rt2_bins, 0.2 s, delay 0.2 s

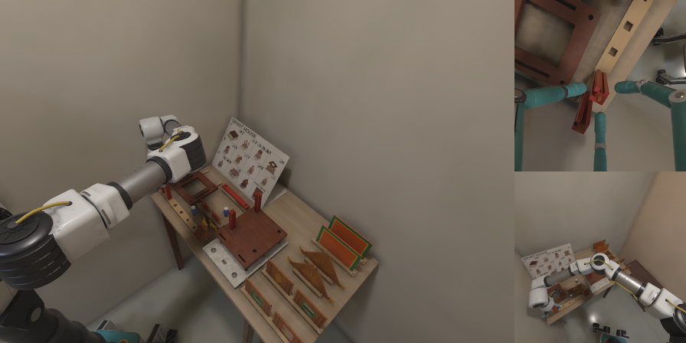R 624 -179 142, 0 0 -100, -70 71 0, 42, tips 0 -27 199, 24 14 200, -23 13 199. Base. Camera -194 -585 1037, 72 -1 -69, 5 -100 7

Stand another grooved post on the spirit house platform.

0 129 128 127 128 128 128 194 128 128 128 128 128 128 128 128 128 128 128 128
